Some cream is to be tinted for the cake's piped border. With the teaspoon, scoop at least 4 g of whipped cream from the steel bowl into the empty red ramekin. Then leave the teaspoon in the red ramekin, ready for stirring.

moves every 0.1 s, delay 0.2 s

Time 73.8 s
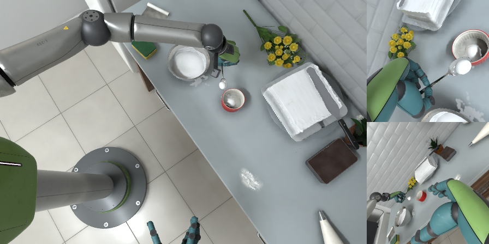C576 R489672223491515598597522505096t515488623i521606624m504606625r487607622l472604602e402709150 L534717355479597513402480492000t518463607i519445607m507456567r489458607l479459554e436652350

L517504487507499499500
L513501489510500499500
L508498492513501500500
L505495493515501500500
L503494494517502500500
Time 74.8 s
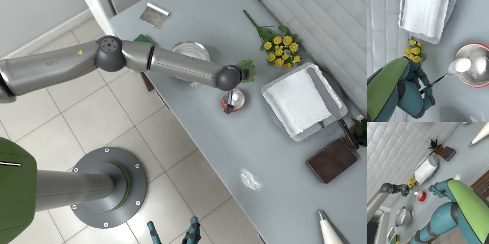C576 R489672223491515598597522505096t515488623i521606624m504606625r487607622l472604602e402709150 L544714346482581556402486488000t518463607i519445607m507456567r489458607l479459554e447650332

L502495490518503500500
L502495491517503500500
L501496490517503500500
L501498489518503500500
L502499488518502500500
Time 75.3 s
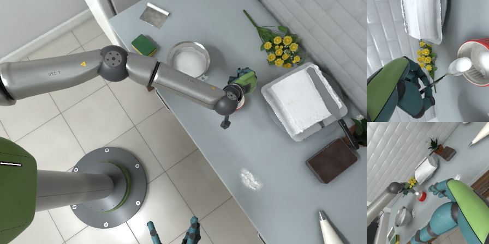C576 R489672223491515598597522505096t515488623i521606624m504606625r487607622l472604602e402709150 L545710342487558580401490490000t518463607i519445607m507456567r489458607l479459554e450651324

L502501488517502500500
L501504489516501501500
L500506491514500501500
L501507492511500500500
L501508494508501500500
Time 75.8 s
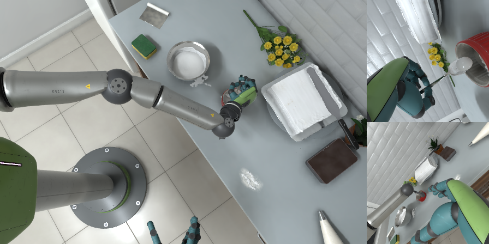C576 R489672223491515598597522505096t515488623i521606624m504606625r487607622l472604602e402709150 L546710337488531594401493490000t518463607i519445607m507456567r489458607l479459554e451658308

L501509496
L500508499e494514469
L498506500501500500500e496508484
L498504499e500501504
L499502501e501498510
